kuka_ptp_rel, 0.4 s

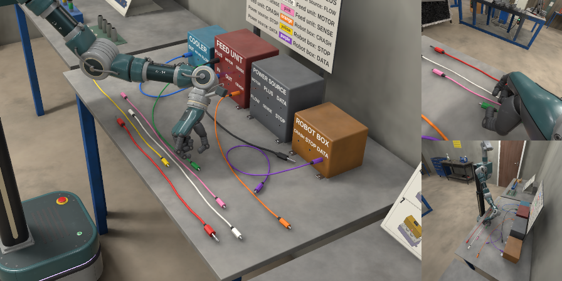R joints 30 19 40 54 -48 -97 136, 376 -616 38, 6 -40 -92, -99 -11 -1, 13, tips 17 27 106, 17 67 108, 7 44 74, -10 40 66, -21 39 59. Torso joints 808. Base. Camera -222 -1772 989, 40 72 -57, 87 -49 0

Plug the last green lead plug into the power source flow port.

PTP_REL {A1 0.53, A2 0.48, A3 0.02, A4 -2.05, A5 -0.01, A6 0.57, A7 0.84}
GRIP(13.3)
